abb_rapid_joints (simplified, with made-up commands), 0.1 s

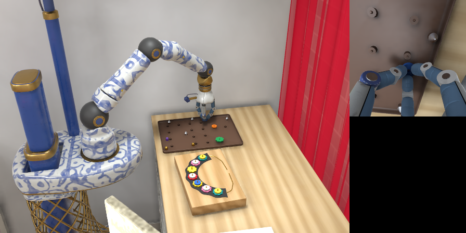R joints -24 45 5 82 -4 52 -41, 547 249 875, 1 1 -100, 33 94 1, 9, tips 0 -10 147, 13 7 147, -11 6 148. Torso joints 521. Base. Camera 245 -1366 1871, 8 85 -52, 99 -12 -4
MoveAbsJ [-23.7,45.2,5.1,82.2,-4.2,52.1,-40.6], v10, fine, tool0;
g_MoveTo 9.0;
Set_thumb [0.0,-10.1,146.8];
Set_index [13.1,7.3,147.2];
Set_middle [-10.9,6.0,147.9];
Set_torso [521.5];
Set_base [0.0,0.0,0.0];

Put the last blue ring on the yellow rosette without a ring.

MoveAbsJ [-21.7,41.5,5.3,85.7,-4.0,52.3,-42.3], v150, fine, tool0;
g_MoveTo 0.0;
Set_thumb [0.0,-2.5,142.9];
Set_index [2.3,1.3,141.6];
Set_middle [0.7,-0.4,141.3];
